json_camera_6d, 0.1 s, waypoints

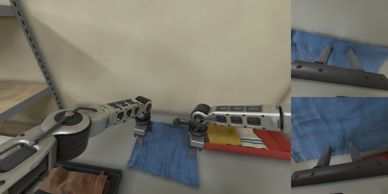R 205 240 562, 0 85 52, 26 -51 82, 46. L -13 209 613, 0 85 52, 26 -51 82, 46. Base. Head -6 32. Camera 512, 0 -85 -52
{"right": {"position": [0.205, 0.240, 0.562], "rotation": [-0.965, -0.137, 0.223, 0.262, -0.505, 0.822], "gripper": 0.046}, "left": {"position": [-0.013, 0.209, 0.613], "rotation": [-0.966, -0.138, 0.219, 0.259, -0.506, 0.822], "gripper": 0.046}, "base": [0.000, 0.000, 0.000], "head": [-0.100, 0.552]}

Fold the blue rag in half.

{"right": {"position": [0.205, 0.241, 0.563], "rotation": [-0.965, -0.137, 0.223, 0.261, -0.503, 0.824], "gripper": 0.031}, "left": {"position": [-0.013, 0.210, 0.614], "rotation": [-0.966, -0.136, 0.219, 0.258, -0.506, 0.823], "gripper": 0.031}, "base": [0.000, 0.000, 0.001], "head": [-0.091, 0.562]}
